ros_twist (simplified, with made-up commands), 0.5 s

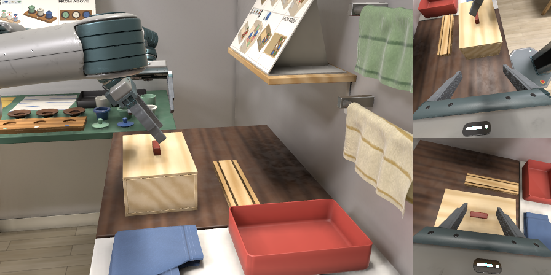R 548 -93 166, 58 -1 -82, 0 -100 1, 87. L 547 180 142, 0 -61 -79, -100 1 0, 124. Base. Camera 476 -1122 532, 18 92 -35, 98 -19 0

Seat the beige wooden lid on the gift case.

right_twist: {linear: {x: 0.038, y: -0.145, z: 0.032}, angular: {x: -0.01, y: 0.08, z: 0.00}}
right_gripper: {position: 0.090}
left_twist: {linear: {x: 0.000, y: 0.000, z: 0.000}, angular: {x: 0.00, y: 0.00, z: 0.00}}
left_gripper: {position: 0.124}
cmd_vel: {linear: {x: 0.000, y: 0.000}, angular: {z: 0.000}}
